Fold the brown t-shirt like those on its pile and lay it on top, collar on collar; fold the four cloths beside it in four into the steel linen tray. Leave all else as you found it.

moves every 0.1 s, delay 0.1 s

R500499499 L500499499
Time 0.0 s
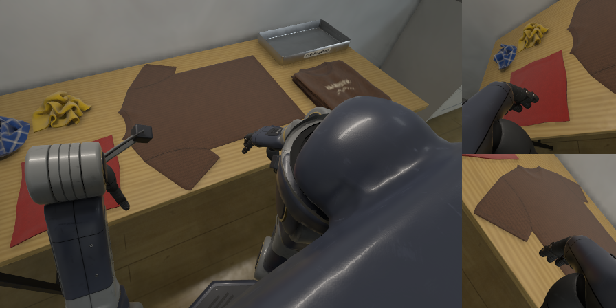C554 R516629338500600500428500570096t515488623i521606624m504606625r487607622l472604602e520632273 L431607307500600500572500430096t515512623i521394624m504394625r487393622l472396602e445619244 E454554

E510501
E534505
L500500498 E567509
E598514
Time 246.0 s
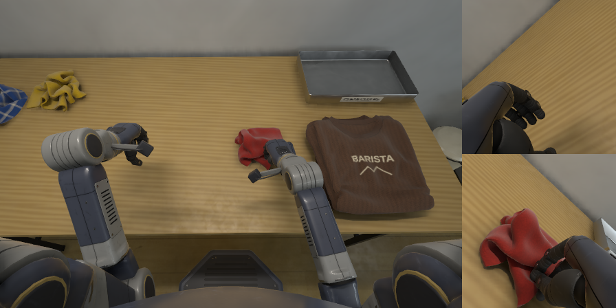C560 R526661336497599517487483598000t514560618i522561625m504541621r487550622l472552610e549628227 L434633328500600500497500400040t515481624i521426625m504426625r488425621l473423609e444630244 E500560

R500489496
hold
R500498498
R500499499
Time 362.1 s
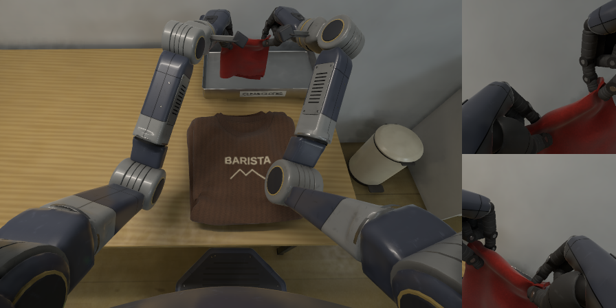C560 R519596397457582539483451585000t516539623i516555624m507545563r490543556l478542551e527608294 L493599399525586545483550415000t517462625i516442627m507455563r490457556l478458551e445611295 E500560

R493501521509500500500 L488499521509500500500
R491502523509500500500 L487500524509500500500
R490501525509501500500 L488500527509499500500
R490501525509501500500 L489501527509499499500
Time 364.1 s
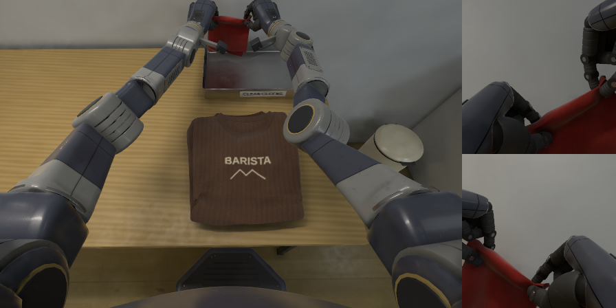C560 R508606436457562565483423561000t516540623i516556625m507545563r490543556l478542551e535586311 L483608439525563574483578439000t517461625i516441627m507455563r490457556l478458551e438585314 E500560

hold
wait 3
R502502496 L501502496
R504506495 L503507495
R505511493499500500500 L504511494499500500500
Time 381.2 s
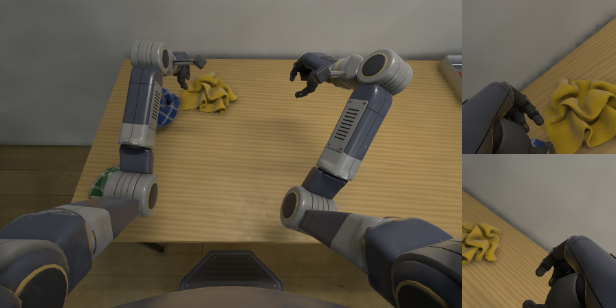C560 R541612365470594518476475594021t515522624i515572625m506543574r490540567l479539560e536620281 L458633394504599509493510401011t515472623i516435625m506457573r490460565l479461559e442614292 E500560

R517511482496495503500 L494529510494497503500t500503501i499496501m500500501r500500501l500500501
R517511482496495504500 L495529510495497502500
R518512480495494505500 L494529509
R518513478494492506500 L493528507i500499500
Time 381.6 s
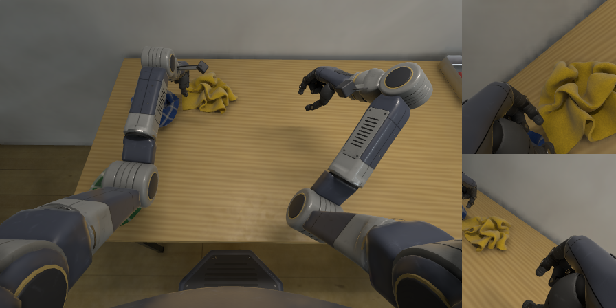C560 R548617357464593509470479593021t515521624i515572625m506543575r490540566l479539560e540621280 L456647398501600502496502400015t515474624i515431626m506457574r490460566l478461560e442611295 E500560

R518513478495493506500 L493526505500500500500
R516512479495494505500 L494524504
R513510483496495504500 L495518503
R509507488497496503500 L497513501
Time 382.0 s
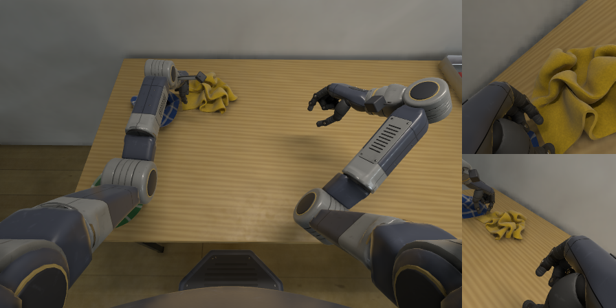C560 R555622349456590499462483591021t515521624i515572625m506543575r490540566l479539560e544621280 L453657401501600501496501400016t515475624i515432625m506457574r490460566l478461560e442610296 E500560

R504503493 L498506500
R501500497
hold
hold
L500501499
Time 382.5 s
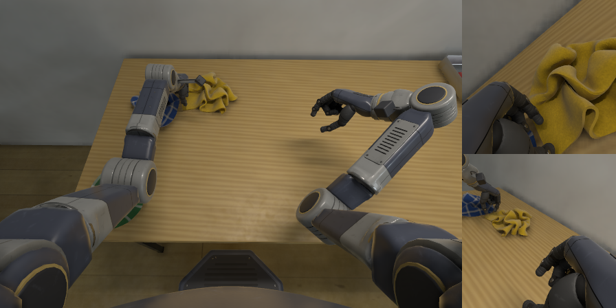C560 R556623347455589497461483591021t515521624i515572625m506543575r490540566l479539560e545621280 L453659401501600501496501400016t515475624i515432625m506457574r490460566l478461560e442610296 E500560

L500504500
L500507500
L500508500
L500509501
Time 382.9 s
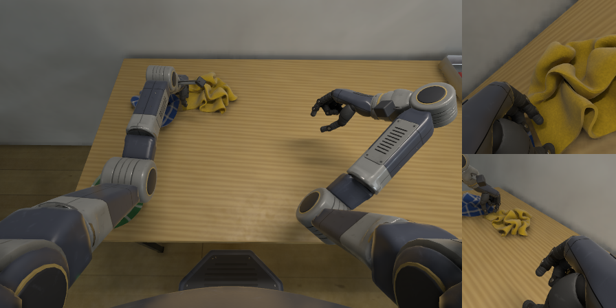C560 R556623347455589497461483591021t515521624i515572625m506543575r490540566l479539560e545621280 L453661401501600501496501400016t515475624i515432625m506457574r490460566l478461560e442609297 E500560

L499509501
L499507500
L499504500
L500503499
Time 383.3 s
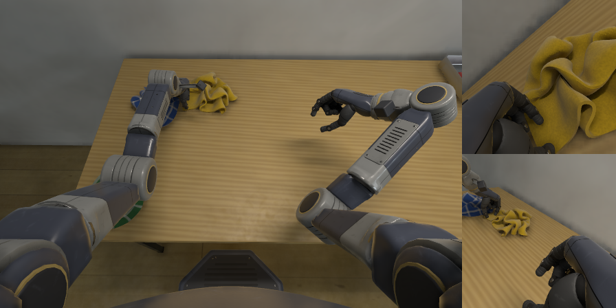C560 R556623347455589497461483591021t515521624i515572625m506543575r490540566l479539560e545621280 L453665402501600502496502400016t515475624i515432625m506457574r490460566l478461560e442609298 E500560

hold
Li500498500
hold
Lt500495500i500503500
Lt500494500
hold
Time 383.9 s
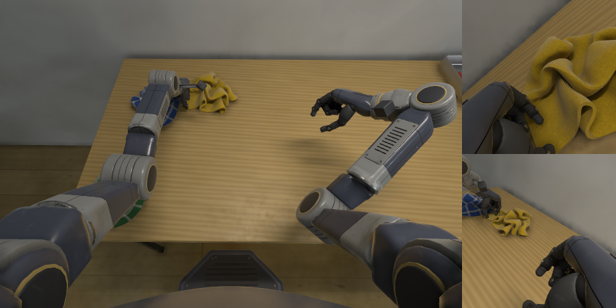C560 R556623347455589497461483591021t515521624i515572625m506543575r490540566l479539560e545621281 L453665403501600502496502400015t515474625i515433625m506457574r490460566l478461560e442608298 E500560

Lt500494500i500504500
Lt500495500i500504500
Lt500495500i500505500
Lt500494500i500505500
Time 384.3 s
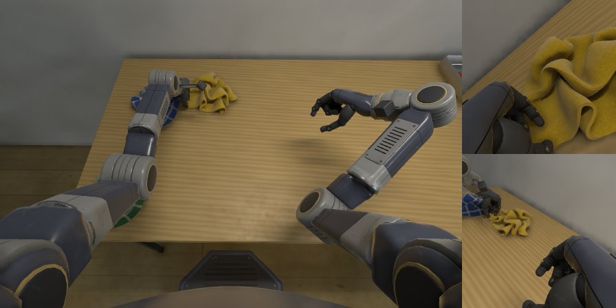C560 R556623347455589497461483591021t515521624i515572625m506543575r490540566l479539560e545621281 L453665403501600502496502400007t515469625i515436626m506457574r490460566l478461560e442608298 E500560

Lt500494500i500505500
Lt501494500i501506500
Lt501494500i501506500
L499503497t501493500i501507500
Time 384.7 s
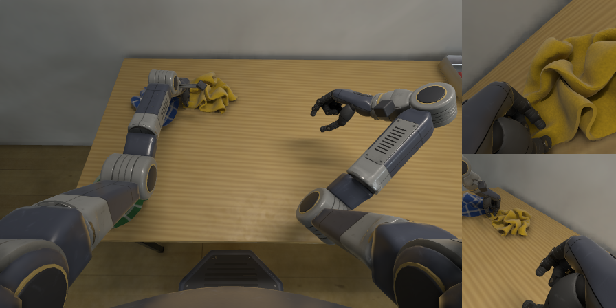C560 R556623347455589497461483591021t515521624i515572625m506543575r490540566l479539560e545621281 L453665403501600502496502400000t515463625i516441626m506457574r490460566l478461560e442608298 E500560

Lt500492499i501507499
Lt500491499i501509498
Lt501481493i503519493m500500499r500500499l501500498
Lt504468485i506532485m500500497r500500497l501500497
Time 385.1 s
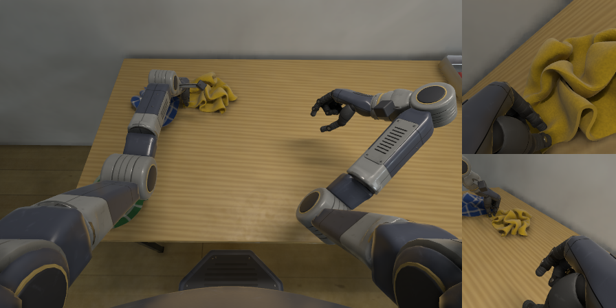C560 R556623347455589497461483591021t515521624i515572625m506543575r490540566l479539560e545621281 L453664403501600502496502400000t515461626i516444627m506457574r490460566l478461560e442608298 E500560

Lt506454476i510544474
Li509542474m500500497r500500497l501500497
Lm500500497r500500497
Lm500500497l501499497
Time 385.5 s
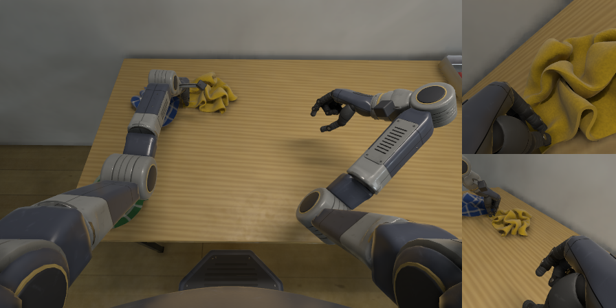C560 R556623347455589497461483591021t515521624i515572625m506543575r490540566l479539560e545621281 L453664403501600502496502400000t515460626i516445626m506457571r490460563l479461556e442608298 E500560

L499504497m500500497r500500497
L499499497m500500497l500500498
L499494496m500500497r500499497l500500498
L499489495i509543474m500500497
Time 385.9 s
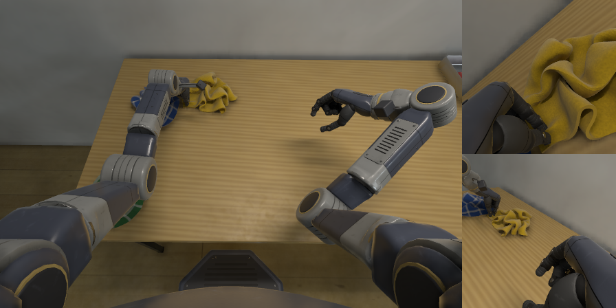C560 R556623347455589497461483591021t515521624i515572625m506543575r490540566l479539560e545621281 L453664402501600502496502400000t515459626i516445627m506457567r490460560l479461554e442609298 E500560

L500485495m500500497r500499498l500499498
L500484496m500499498r500499498
L500487497l500499499
L499492498m500499499r500499499l500499499
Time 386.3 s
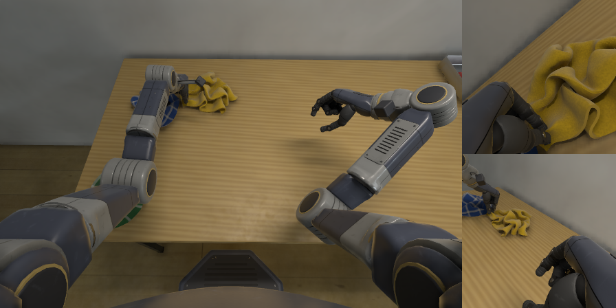C560 R556623347455589497461483591021t515521624i515572625m506543575r490540566l479539560e545621281 L453658401501600502496502400000t515459626i516445627m506456564r490459557l479460552e442610296 E500560

Lm500499499r499499499
L500499499
Lr500499499l500499500
hold
hold
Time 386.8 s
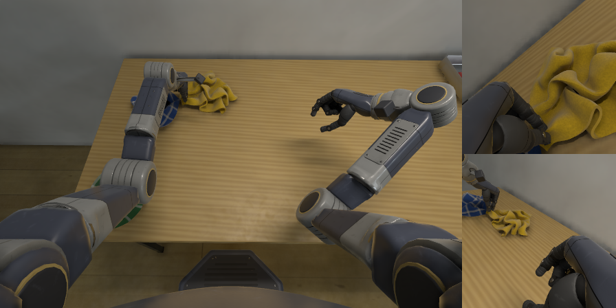C560 R556623347455589497461483591021t515521624i515572625m506543575r490540566l479539560e545621280 L452657401501600501496501400000t515459626i516445627m506455563r490457556l478458551e442610296 E500560

L502493498502500500500
L505487498504501500500
L508480497505502500500
L510474497507503500500
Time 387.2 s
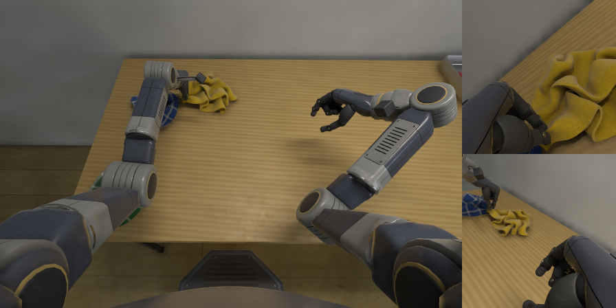C560 R556623347455589497461483591021t515521624i515572625m506543575r490540566l479539560e545621280 L455652401501600506495506400000t515459626i516445627m506455563r490457556l478458551e442612294 E500560

L511469495508503499500
L512466494509503499500
L513466494509503499500
L513466494509503499500
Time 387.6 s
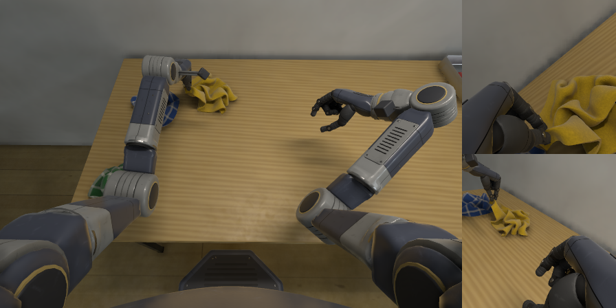C560 R556623347455589497461483591021t515521624i515572625m506543575r490540566l479539560e545621281 L460638399502598519491520402000t515459626i516445627m506455563r490457556l478458551e443615290 E500560

L512466493509503499500
L511466492509503499500
L511467490510503499500
L511466489510502498500
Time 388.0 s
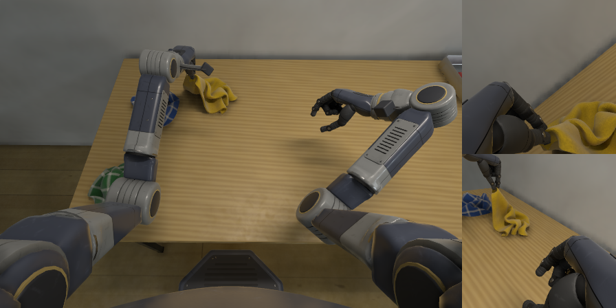C560 R556623347455589497461483591021t515521624i515572625m506543575r490540566l479539560e545621280 L465623397505594533487534407000t515459626i516445627m506455563r490457556l478458551e443618287 E500560

L510467487510502498500
L510467485510503498500
L511468484510503499500
L510467484510502499500
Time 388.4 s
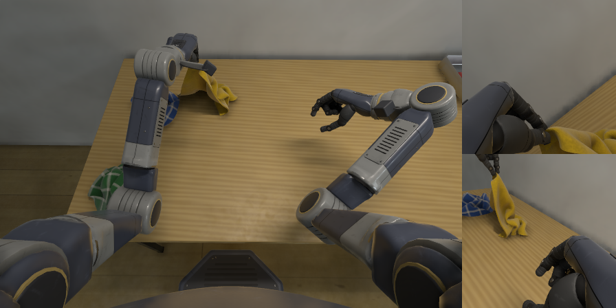C560 R556623347455589497461483591021t515521624i515572625m506543575r490540566l479539560e545621281 L470609391509588547485548413000t515459626i516445627m506455563r490457556l478458551e444620283 E500560

L509468483510502498500
L509468482510502498500
L509469482510502498500
L508469482510502498500
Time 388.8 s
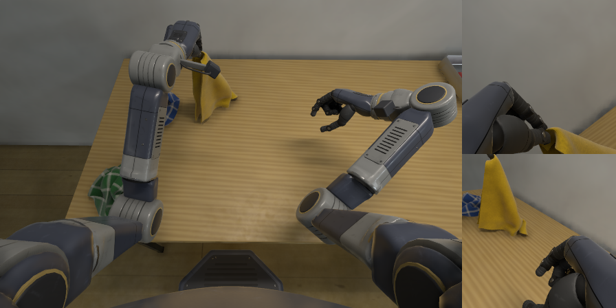C560 R556623347455589497461483591021t515521624i515572625m506543575r490540566l479539560e545621281 L474595385512580559484561422000t515459626i516445627m506455563r490457556l478458551e444622279 E500560

L507469482510502498500
L507469481509501498500
L507470480509501498500
L506470479510501498500
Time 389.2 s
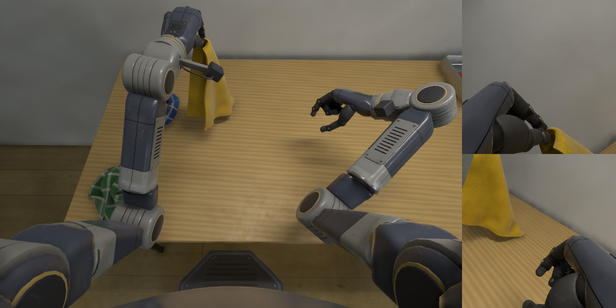C560 R556623347455589497461483591021t515521624i515572625m506543575r490540566l479539560e545621281 L477581377516570570484571432000t515458626i516445627m506455563r490457556l478458551e445623277 E500560

L506470478510501497500
L506471478509501498500
L505474479509501498500
L504477481508501498500
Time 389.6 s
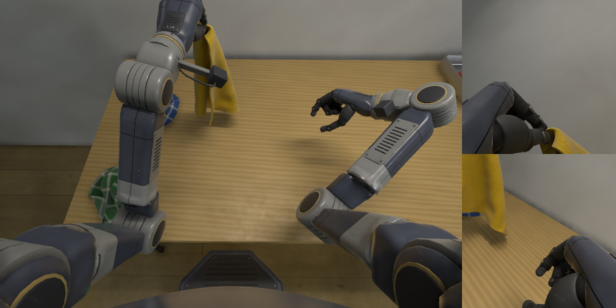C560 R556623347455589497461483591021t515521624i515572625m506543575r490540566l479539560e545621281 L480568369519559579486581443000t515458626i516445627m506455563r490457556l478458551e446624275 E500560

L503482484506501498500
L502487488504500499500
L500493494
L500497498501500500500
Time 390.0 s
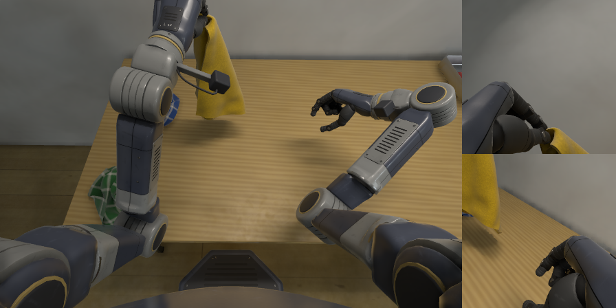C560 R556623347455589497461483591021t515521624i515572625m506543575r490540566l479539560e545621281 L481562364520554582487584448000t515458626i516445627m506455563r490457556l478458551e446624275 E500560

L499499499
hold
hold
hold
